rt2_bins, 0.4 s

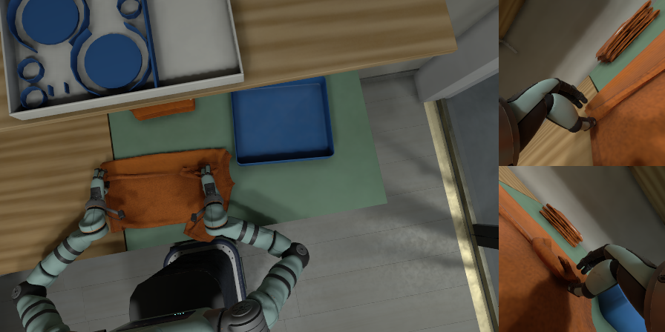R 511 -172 39, 46 0 -89, 89 0 46, 29, tips 12 18 104, 18 61 105, 3 60 106. L 564 192 36, 46 0 -89, -89 0 -46, 30, tips 12 -18 104, 18 -61 106, 3 -60 105. Base. Camera 382 -298 1244, 11 -2 -99, -18 -98 0

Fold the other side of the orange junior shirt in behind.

0 111 128 137 128 142 128 161 128 128 128 128 128 128 128 128 128 111 128 137 127 143 128 160 128 128 128 128 128 128 128 128 128 128 128 128
